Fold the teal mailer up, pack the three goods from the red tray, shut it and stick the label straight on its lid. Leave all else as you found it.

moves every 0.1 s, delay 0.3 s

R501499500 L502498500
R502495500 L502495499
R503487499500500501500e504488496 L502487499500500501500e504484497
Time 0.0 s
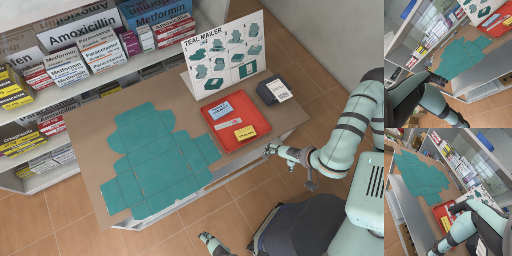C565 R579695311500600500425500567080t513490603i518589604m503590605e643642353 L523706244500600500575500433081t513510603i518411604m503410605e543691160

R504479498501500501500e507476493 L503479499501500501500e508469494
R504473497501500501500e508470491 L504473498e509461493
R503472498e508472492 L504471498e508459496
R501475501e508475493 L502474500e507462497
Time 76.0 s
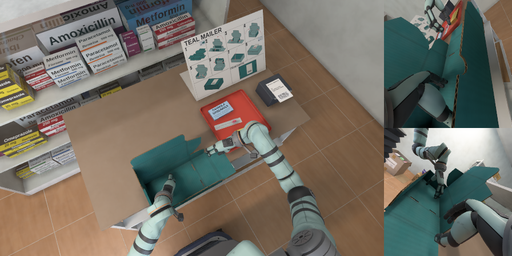C565 R528736331466594493408465483033t513515605i518561605m504561605e603719283 L481749296483598506475502403081t511512602i517411604m502411605e448729209

Rm500501500 Lt503498501
R498498500m500501500 Lt504498501m504498501
R498497500
hold
Li501499500
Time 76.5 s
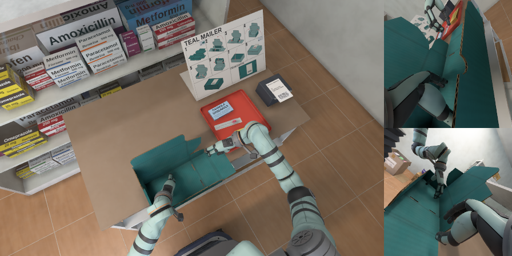C565 R528736330466594493408466483030t513518604i518560605m504560605e603719283 L480749296483598507476502403081t511511603i518411604m502411605e448729209

Lt504498501m504497501
Rt500502500i500499500m500499500
R501502507500499502500t501507499i500496500m500498500
R503505516499498505500t500501500i500499500m500499500
R500507520498497506500t500501500i500498500m500498500 Li500499500
R495507521499497506500t500509498i500494498m500497499 Lm504497501
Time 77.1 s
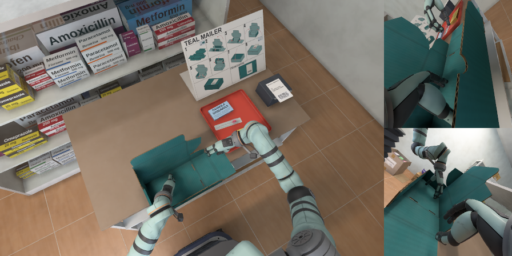C565 R528735330466594493408466483030t513518604i518561605m504560605e603719283 L480748296483598507476503403081t512511603i518411604m503411605e448729209

R488507522499497505500t500499500i500499500m500499500 Lt504498501i499500500
R482506522499497504500t500503500i500496500m500496500
R473506509500498503500t500501501
R467506492m500496501
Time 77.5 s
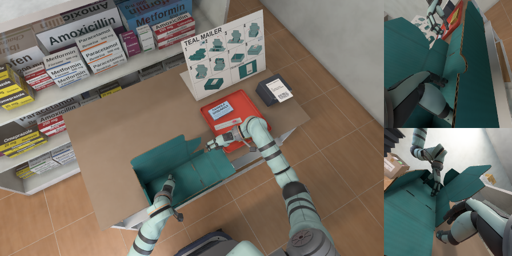C565 R527738338458590490412457480023t513522604i518557605m504558605e598718287 L480748296483598507476503403081t512511603i518410604m503411605e448729209

R484505478501500498500t500502500m500499500e497514485 Lt504498501m504496500
R508504468501500497500t501513496i499491498m500495499
R514502463501502497500t499500500i500500501m500499500
R506500460501504497500t501510497i500494498m500496499
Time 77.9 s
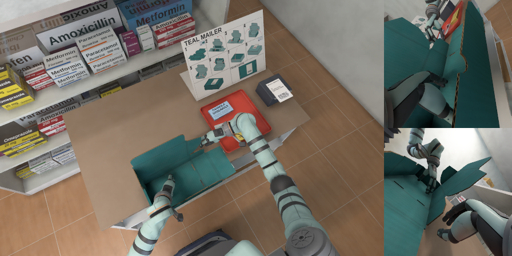C565 R516741342455588487415453477016t513525604i518554605m504554605e587717291 L480748296483598507476503403081t513511603i518411604m503411606e448729209

R494500460503507498500t499494502i501503501m500501501 Lm504496500
R484500463505510498500e501520462
R476499471507513498500i500505502e489519464 Lt505498501
R470499479507515498500m500501500e481516469
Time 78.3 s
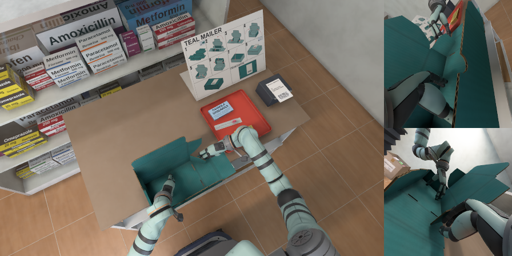C565 R519743326459591491412458479007t513531603i517550605m504552605e596725279 L480748296483598507476503403081t513511603i518410604m503411606e448729209

R469499487505515497500t500499500i500501500e475512477
R470498495504513497500e472508485
R473498503503508498500e479502500 Lm504496499
R477499509502503499500e489497515
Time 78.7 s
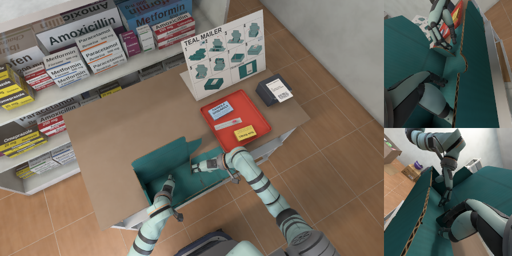C565 R511743315461592505408462491012t513527604i518552606m504552605e593733263 L480748296483598507476503403081t513510603i518410604m504411605e448729209

R486500508e496496514
R497499503 Lm503497500
R512496494 Lm502498501
R527494487m499502500
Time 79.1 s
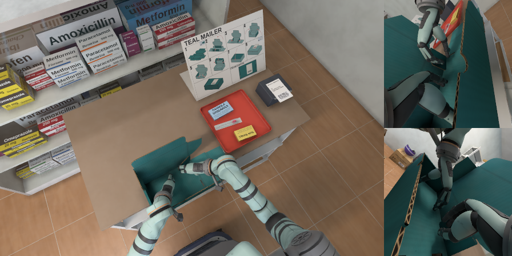C565 R498742314466593516406465504013t512526604i518553605m504552605e584734262 L480748296483598506476502403081t513511603i518410604m504409605e448729210

R535492488 Li501501500m501499501
R537492493 Lm501500501
R525494497m500500501e520497494 Lm500501501
R509498499m501499500
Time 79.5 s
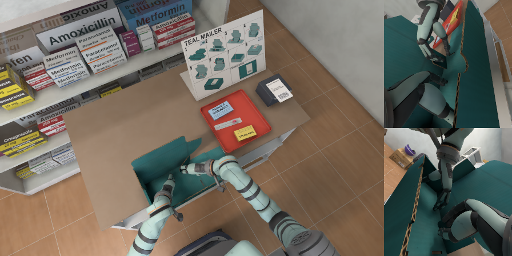C565 R502741312466593517406465504013t512526604i518553605m504552605e589734261 L480748296483598506475502403081t513511603i517410604m505408604e448729209

R501500500 Lm500502502
Lm500503502
R500499500 Lm499504502
Lt506497501
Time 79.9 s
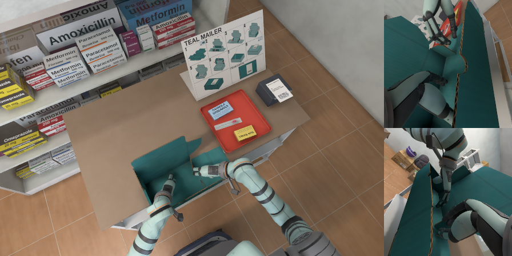C565 R513739310466592517406465504014t513526604i518553605m503553605e598733258 L480749296483598507475502403081t512511603i518411604m505407605e448729209

R503499504499499500500t500497500i500502500m500503500 Lm499504501
R512497514496497499500 Lm499505501
R519495521494496499500t500495500i500504500m500505500
R521495521494496500500e513488522 Lt507496501i501502500m499506502
